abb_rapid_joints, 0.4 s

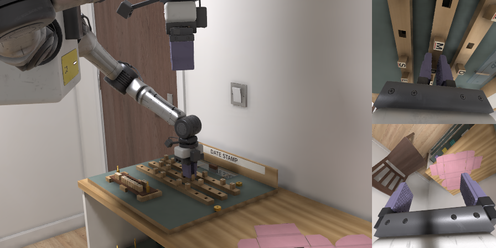R joints 139 75 -120 126 -70 98 -131, 365 -367 1401, 0 0 -100, 0 100 0, 94. L joints 29 53 -67 92 53 -65 -16, 404 353 899, 0 0 -100, 83 55 0, 13. Torso joints 661. Base. Camera 332 -1241 1513, 4 96 -26, 100 -5 -4
T_ROB_R: MoveAbsJ [139.0,75.3,-120.2,126.1,-70.4,97.6,-131.1], vmax, fine, tool0;
T_ROB_R: g_MoveTo 94.0;
T_ROB_L: MoveAbsJ [29.0,53.3,-66.7,92.4,53.2,-64.7,-16.3], vmax, fine, tool0;
T_ROB_L: g_MoveTo 13.0;
Set_torso [661.3];
Set_base [0.0,0.0,0.0];

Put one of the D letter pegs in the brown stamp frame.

T_ROB_R: MoveAbsJ [139.1,75.4,-120.2,126.1,-70.4,97.6,-131.1], vmax, fine, tool0;
T_ROB_L: MoveAbsJ [27.3,59.7,-65.8,104.2,52.7,-67.6,-11.0], vmax, fine, tool0;
T_ROB_L: g_MoveTo 0.0;
